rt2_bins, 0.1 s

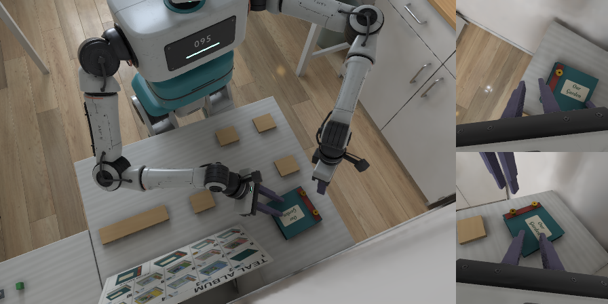R 548 20 44, 49 56 -67, 75 -66 0, 35. L 572 171 74, 22 5 -97, 45 -89 6, 31. Base. Camera 681 -284 1024, -34 25 -90, 54 84 3

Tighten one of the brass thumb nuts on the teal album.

0 128 128 126 128 128 128 186 125 120 126 125 136 140 193 128 128 128
